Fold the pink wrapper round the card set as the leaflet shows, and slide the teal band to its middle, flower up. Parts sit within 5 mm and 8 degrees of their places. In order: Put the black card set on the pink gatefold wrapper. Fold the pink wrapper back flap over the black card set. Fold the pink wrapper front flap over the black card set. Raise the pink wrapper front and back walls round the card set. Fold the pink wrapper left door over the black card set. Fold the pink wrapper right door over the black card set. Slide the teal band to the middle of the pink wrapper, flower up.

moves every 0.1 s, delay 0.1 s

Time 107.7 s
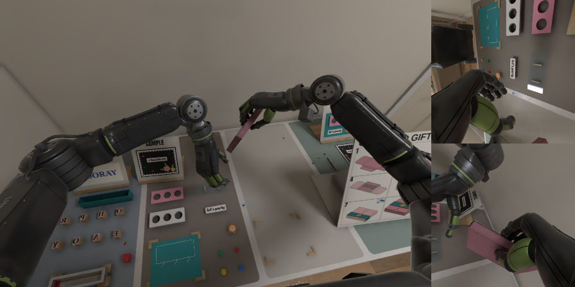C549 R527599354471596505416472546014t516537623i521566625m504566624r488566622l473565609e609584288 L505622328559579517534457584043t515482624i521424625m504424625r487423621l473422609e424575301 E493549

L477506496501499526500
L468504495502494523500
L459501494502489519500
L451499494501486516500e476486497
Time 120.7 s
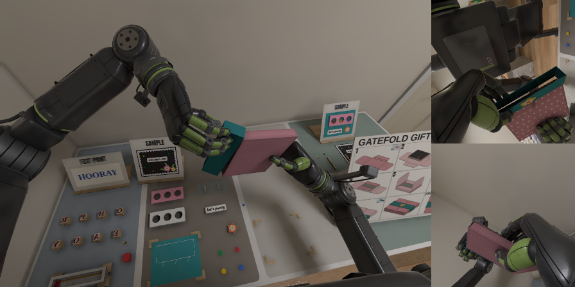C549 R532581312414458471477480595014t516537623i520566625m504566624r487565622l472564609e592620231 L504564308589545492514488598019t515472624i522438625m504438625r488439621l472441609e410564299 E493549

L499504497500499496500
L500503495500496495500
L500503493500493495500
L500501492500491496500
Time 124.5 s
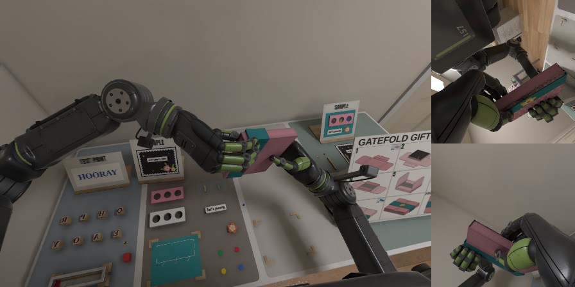C549 R532581313414458471477480595014t516537623i521566625m503566624r488565622l472564609e592620231 L515568308590527535469481593019t516472624i522438625m504438625r488439621l472441609e400572291 E493549

L505500500
L505500500
L505500500
L505500500
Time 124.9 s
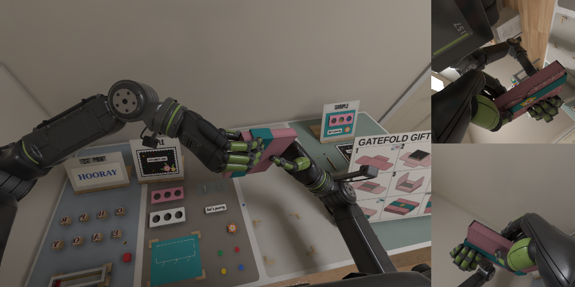C549 R532581313414458471477480595014t516537623i521566625m503566624r488565622l472564609e592620231 L518568308590527535469481593019t516472624i522438625m504438625r488439621l472441609e402572292 E493549

L505500500
L504500500
L504500500
L505500500
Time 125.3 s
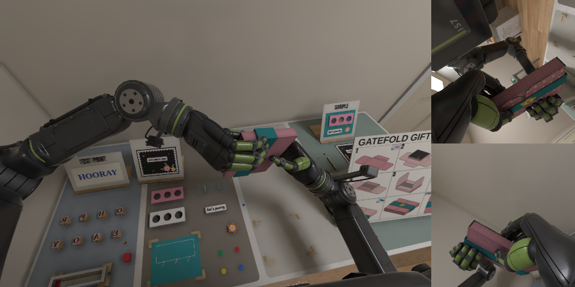C549 R532581313414458471477480595014t516537623i521566625m503566624r488565622l472564609e592620231 L520569309590527535469481593019t516472624i522438625m504438625r488439621l472441609e404572293 E493549

L505500500
L504500500
L503500499
L502499499
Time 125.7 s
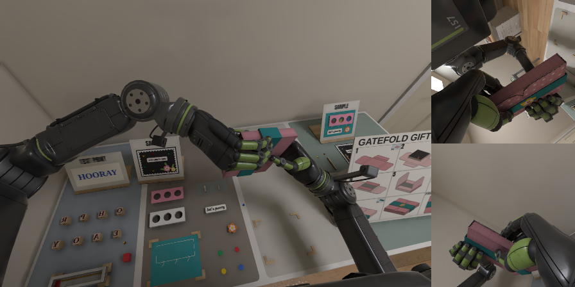C549 R532581313414458471477480595014t516537623i521566625m503566624r488565622l472564609e592620231 L522569310590527535469481593019t516472624i522438625m504438625r488439621l472441609e406573294 E493549

L501499499
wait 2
Rt499517493i500484495m500498500r500498500
Rt499506498i500495499m500499500r500499500
Rt500499500i500501500m500501500r500501500l500501500
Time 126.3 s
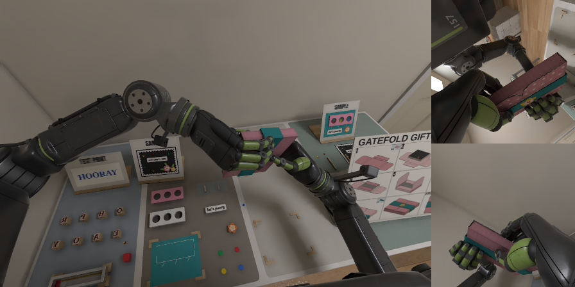C549 R532581313414458471477480595014t516537623i521566625m503566624r488565622l472564609e592620231 L522569310590527535469481593019t515473624i522438625m504438625r488439621l472441609e407573295 E493549

Rt500497500i500503500m500503500r500503500l500504500
Rt500496500i500505500m500506500r500506500l500506500
Rt499479501i500517500m500517501r500515500l499517501
Rt499471501m500516501r500512500l499518501
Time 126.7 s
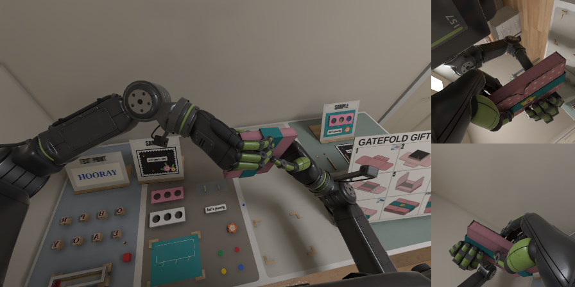C549 R532581313414458471477480595023t516532623i521570626m503571625r488569622l472569609e592620231 L522569310590527535469481593019t516472624i522438625m504438625r488440621l472441609e407573295 E493549

Rt499473500m500511501r500512499l501513500
Rt499490500r500507499l501507499 Lt500476492i498515495
Rt500501500
hold
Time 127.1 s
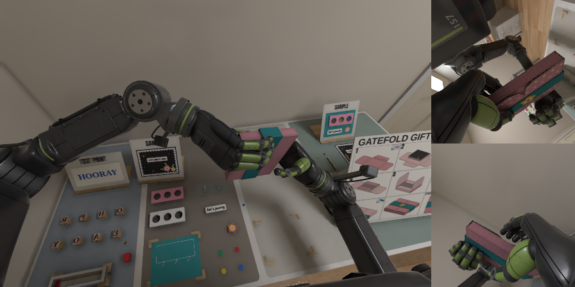C549 R532581313414458471477480595063t515506624i521585626m503584626r488584621l473586609e592620231 L523569310590527535469482593019t517472624i521437625m504438625r488441621l472441609e407573295 E493549

Rt500503500
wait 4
Lt499477492
hold
hold
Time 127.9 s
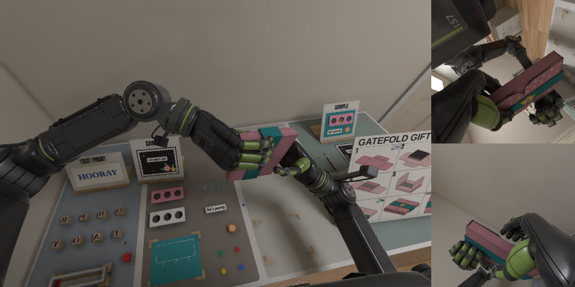C549 R532581313414458471477480595060t515509624i521585626m503584626r488585621l472587609e592620231 L523569310590527535469482593019t517472624i521437626m504438625r488441621l472441609e407573295 E493549

hold
R500499499
R503500499 L496498498
R506500500 L493498497
R508500502 L490498496e490497495
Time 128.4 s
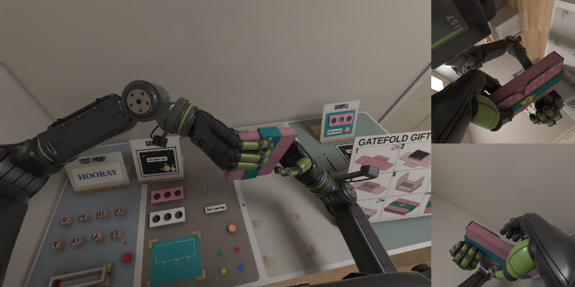C549 R533582313414458471477480595060t515509624i521585626m503584626r488585621l472587609e592620231 L522569309590527535469482593019t516472624i521437626m504438625r488441621l472441609e406573294 E493549

R509498503 L489499496501501500500t498477492r500503499
R504491505502500496500 L491503501504500502500
R497481508505500491500 L495510508507499504500
R488467512509501485500 L501520515512499506500
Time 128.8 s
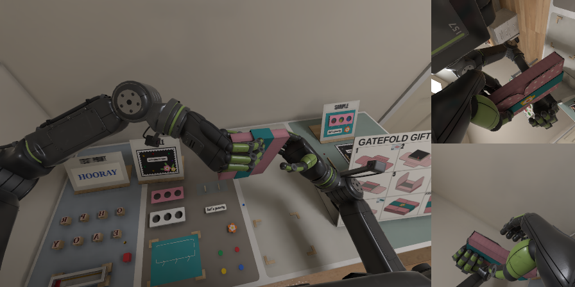C549 R535578316412465469476479595060t515509624i521585626m503584626r488585621l472587609e596618235 L518571311589528537469476592019t516472624i521437626m504438625r487440621l472441609e403572293 E493549

R481458516513502480500 L505527521516499507500
R480456518515503477500 L507531525517499509500
R482459519516505477500 L508532526517498510500e512495509
R485464520517506477500 L508533525518499510500e512495509
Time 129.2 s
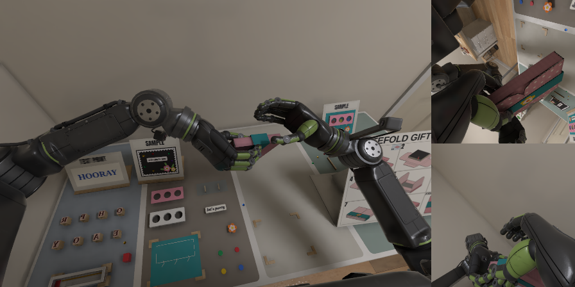C549 R528565322405496468471469591060t515509624i521585626m503584626r488585621l472587609e607609251 L520583320585528544472454584019t516472624i521437626m504438625r487440621l472441609e406572294 E493549

R488469521518508477500 L507533525518499510500e515497509
R492475523520509478500 L507533526518499511500e516498509
R496480524520510479500 L507532526517499511500
R500484525521510480500 L508533526517500511500
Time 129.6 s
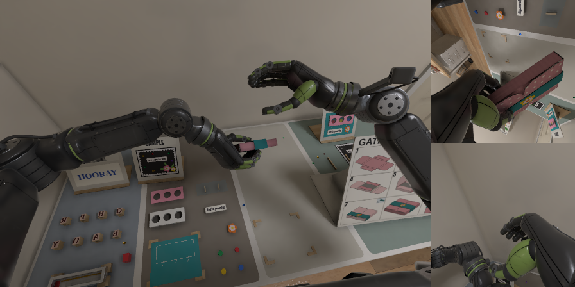C549 R524554333408535483468455583060t515509624i521585626m503584626r488585621l472587609e618589269 L524598332580528552480430568019t516472624i521437626m504438625r487440621l472441609e412570298 E493549

R503487525522511481500 L508533526517500512500
R506492525522511482500 L508533526516500512500
R508494524522512483500 L508533526516500512500
R510497523523512483500 L508533526515500513500
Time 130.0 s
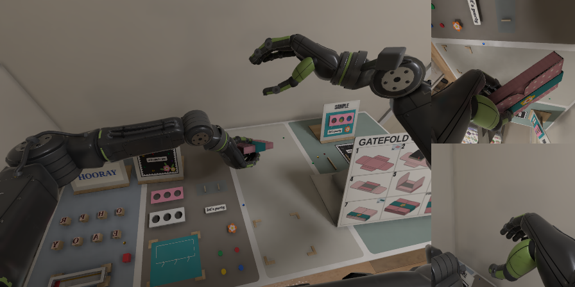C549 R527551345421560512465440572060t515509624i521585626m503584626r488585621l472587609e619578277 L528612344576528559495413549019t516472624i521437626m504438625r487440621l472441609e421571301 E493549

R512500521524512484500 L508533526515500513500
R513503519523511485500 L508533526515500513500
R512505516521510487500 L507533525514501514500
R509504511516508490500 L507532523512501513500t498477492m500506498
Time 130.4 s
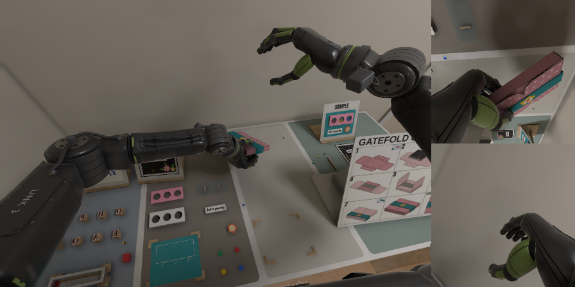C549 R533552356441567545460427555060t515509624i521585626m503584626r488585621l472587609e620575278 L531627356571529564513405528019t516472624i521437626m504438625r487440621l472441609e433574303 E493549

R505502506510505494500 L506530519510501510500
R502500502505502497500 L503523510507500506500e519520493
R499499500502501499500 L500516503e509522491
L498508499e504514494
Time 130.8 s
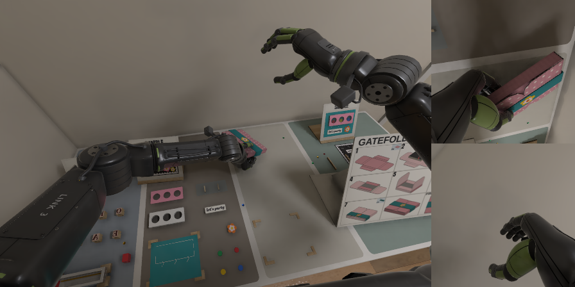C549 R536554360449564557457423547060t515509624i521585626m503584626r488585621l472587609e620576276 L533639363568530567526405516019t515472624i521437626m504438625r487440621l472441609e444580302 E493549

hold
L499499499
hold
hold
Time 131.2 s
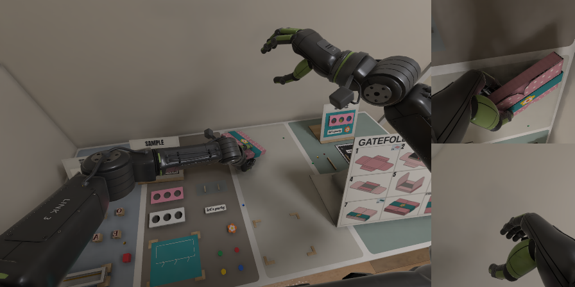C549 R536554360449564558457423547060t515509624i521585626m503584626r488585621l472587609e620577276 L533641363568530567526405516019t515472624i521437626m504438625r487440621l472441609e445583301 E493549

L500498499499500502500
L501498500498500505500
L503497502497499510500
L505497504496499514500t498482494i500512496m500504498r501502499e530491501
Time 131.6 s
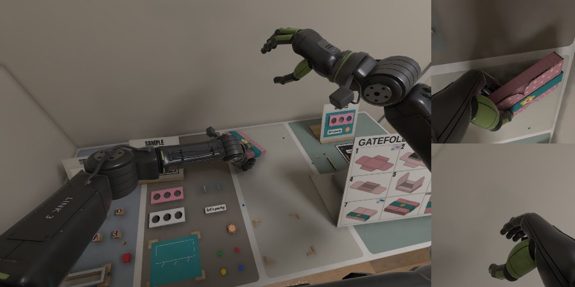C549 R536554360449564558457423548060t515509624i521585626m503584626r488585621l472587609e620577276 L533641364566535567531407518019t515472624i521437626m504438625r487440621l472441609e447582301 E493549

L505497504495499514500t499494498i500504499m500502499r500501500
L504497503496499512500t500501500i500499500m500499500r500499500l500499500
L502497501498500507500t500503500i500497500m500497500r500497500l500496500
L501498500499500503500t500505500i500495500m500495500r500495500l500494500
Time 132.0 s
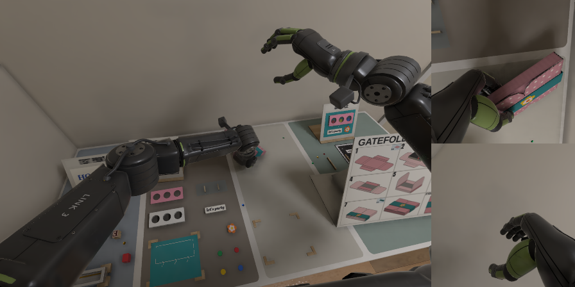C549 R536554360449564558457423548060t515509624i521585626m503584626r488585621l472587609e620577276 L535641366557550565547415524022t516473624i521436626m504437625r487439621l472441609e459578302 E493549

Lt499514500i500486499m500484500r500489500l500483501
L500497499t499510500i499485499m500487500r500488500
L500497500i499487499r500488500l500487500
Lt500501500i500494499m500498500l500494499
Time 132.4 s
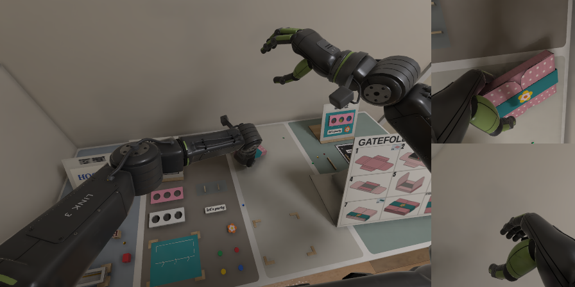C549 R536554360449564558457423548060t515509624i521585626m503584626r488585621l472587609e620577276 L536641366557551565548416525047t515484624i521421625m504423625r488427621l472425610e461577301 E493549

L498495497t500499500i500502500
L494491494i501505501
L490488493i500505501
L489487492
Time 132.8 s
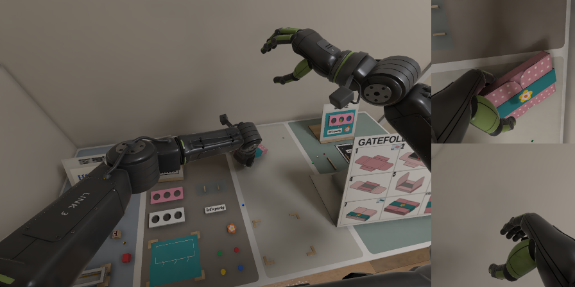C549 R536554360449564558457423548060t515509624i521585626m503584626r488585621l472587609e620577276 L535639365557551565548416525047t515484624i521420625m504422626r487422621l472420609e459577302 E493549

L489487491i500503500
L490488491
L490495492
L491503492
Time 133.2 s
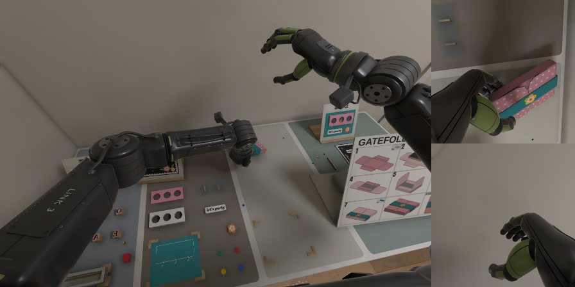C549 R536554360449564558457423548060t515509624i521585626m503584626r488585621l472587609e620577276 L531634362557551565548416525046t515484624i521423626m504422626r487422621l472420609e452575304 E493549

L491510492
L493513494e496513496
L494515495e497518493
L495514495e498516494
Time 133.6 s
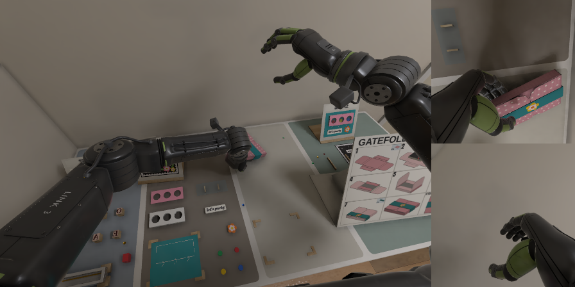C549 R536554360449564558457423548060t515509624i521585626m503584626r488585621l472587609e620577276 L527640359557551564548416525046t515484624i521423626m504422626r487422621l472420609e448580302 E493549

L495512496i500501499
L494510495
L493506494
L491502492i500499500
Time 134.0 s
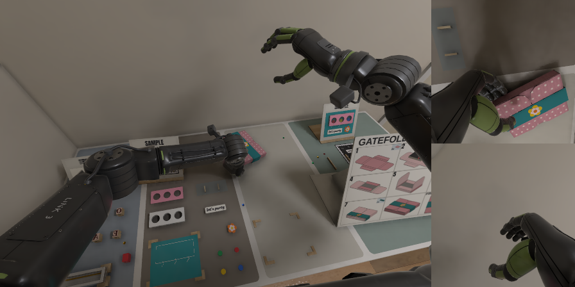C549 R536553360449564558457423548060t515509624i521585626m503584626r488585621l472587609e620577276 L525644357557551565548416524044t515484624i521424625m504425625r488423621l472420609e446583301 E493549

L489501491
L488501491r500499501e489496501
L491501493m500496500e492495501
L493501495m500495500
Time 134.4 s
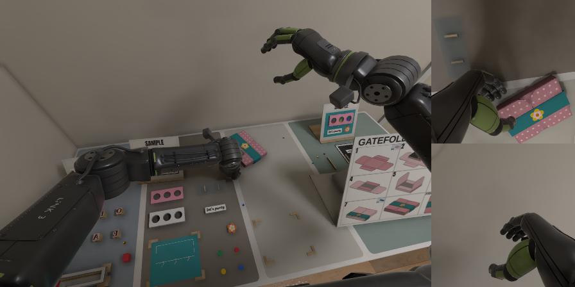C549 R536554360449564558457423548060t515509624i521585626m503584626r488585621l472587609e620577276 L522645355557551565548416524044t515484624i521423625m504426625r488423622l472420609e442582301 E493549

L496501496r500498500
Lm500494501
L498501498m500493501
hold
L498500498m500492501
L498496498
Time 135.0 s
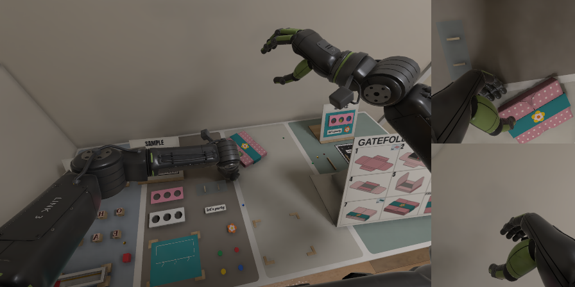C549 R536554360449564558457423548060t515509624i521585626m503584626r488585621l472587609e620577276 L521645354557551565548416525044t515484624i521423625m504425625r488423622l472420609e440582302 E493549

L497490499m500492501r500498500
L497478500m500494501r499500500
L495468502m500501500r500501500
L488465507m500505500
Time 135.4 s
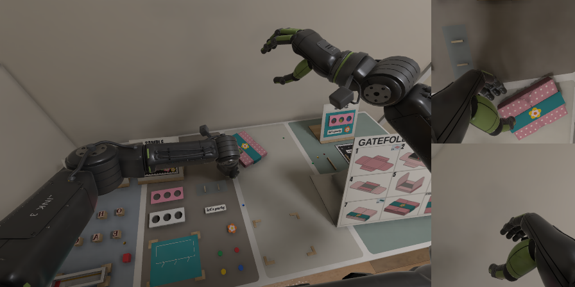C549 R536554360449564558457423548060t515509624i521585626m503584626r488585621l472587609e620577276 L520637354557551565548416525048t515484624i521423625m504417626r487421622l472420609e438578303 E493549

L478466513
L470469518
L467472520
L474480515
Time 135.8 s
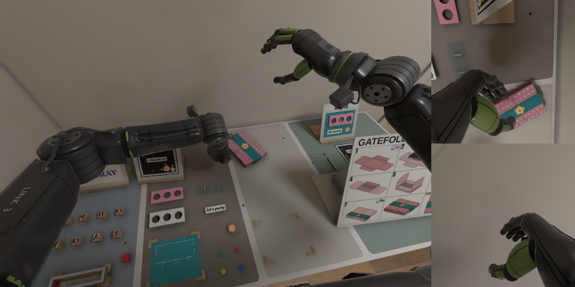C549 R536554360449564558457423548060t515509624i521585626m503584626r488585621l472587609e620577276 L510625361556551565548416525046t515484624i521423625m504422626r488422622l472420609e431572304 E493549

L484486510
R500499498 L493493504
hold
L499499499
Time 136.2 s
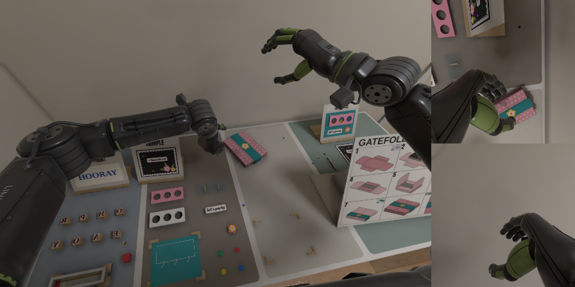C549 R536554360449564558457423548060t515509624i521585626m503584626r488585621l472587609e621577276 L504620365557551564548416525046t515484624i521423625m504422626r488422622l472420609e426568304 E493549

hold
hold
hold
hold
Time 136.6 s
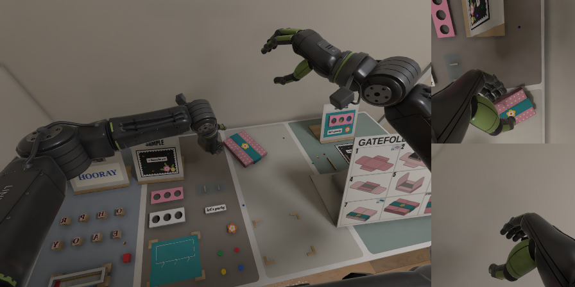C549 R536554360449564558457423548060t515509624i521585626m503584626r488585621l472587609e621577276 L504620365557551565548416525046t515484624i521423625m504422626r488422622l472420609e426568304 E493549

hold
hold
hold
hold
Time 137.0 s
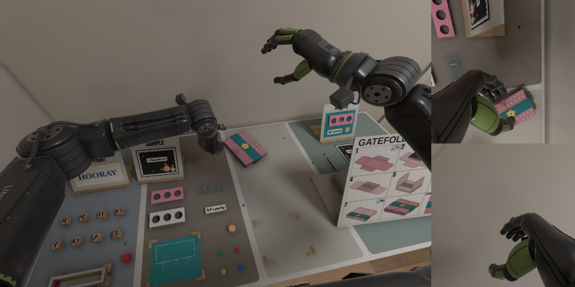C549 R536554360449564558457423548060t515509624i521585626m503584626r488585621l472587609e621577276 L504620365557551565548416525046t515484624i521423625m504422626r488422622l472420609e426568304 E493549

done
